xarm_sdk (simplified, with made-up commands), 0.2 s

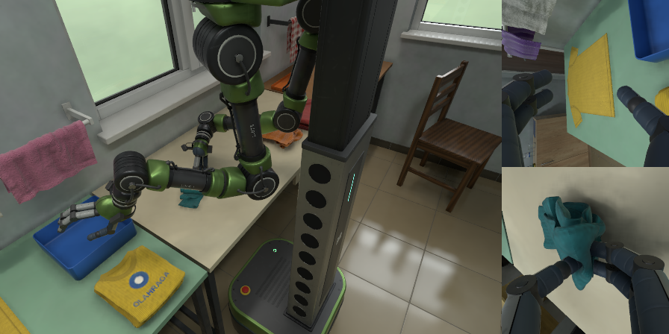R 393 83 197, -22 51 -83, 34 -76 -56, 2, tips 0 -9 142, 12 10 144, -12 9 144. L 333 561 387, 57 69 -44, -14 -45 -88, 70, tips 0 44 146, 12 -44 147, -12 -43 147. Base. Camera -326 715 979, 46 -64 -62, -82 -57 -3
right.set_servo_cartesian([392.6, 82.8, 196.9, -146.0, -0.1, 23.8])
right.set_gripper_position(10)
right.move_thumb(0.0, -9.0, 142.3)
right.move_index(11.5, 9.8, 144.1)
right.move_middle(-11.5, 9.4, 144.0)
left.set_servo_cartesian([333.3, 561.5, 387.4, -116.5, -9.3, -35.1])
left.set_gripper_position(475)
left.move_thumb(0.0, 44.1, 145.7)
left.move_index(11.5, -43.5, 146.8)
left.move_middle(-11.5, -43.3, 146.6)
base.move(0.0, 0.0, 0.0)

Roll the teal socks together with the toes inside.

right.set_servo_cartesian([395.2, 76.8, 187.6, -146.0, -0.1, 23.8])
right.set_gripper_position(0)
right.move_thumb(0.0, 9.7, 132.0)
right.move_index(11.5, -4.5, 137.6)
right.move_middle(-11.5, -5.2, 137.8)
left.set_servo_cartesian([333.4, 561.5, 387.4, -116.5, -9.3, -35.1])
left.set_gripper_position(472)
left.move_thumb(0.0, 43.9, 145.3)
left.move_index(11.5, -43.8, 146.7)
left.move_middle(-11.5, -43.7, 146.6)
